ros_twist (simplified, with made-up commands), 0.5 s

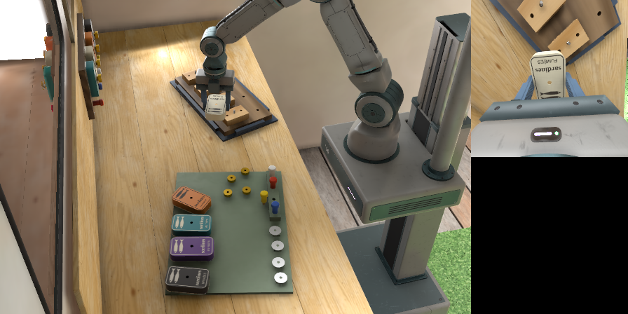R 489 -235 115, 0 0 -100, -94 33 0, 59. Base. Camera 767 1180 1174, -17 -73 -66, -97 24 -1

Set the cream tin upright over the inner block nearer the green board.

twist: {linear: {x: -0.088, y: -0.192, z: -0.003}, angular: {x: 0.01, y: 0.00, z: -1.52}}
gripper: {position: 0.057}
cmd_vel: {linear: {x: 0.000, y: 0.000}, angular: {z: 0.000}}
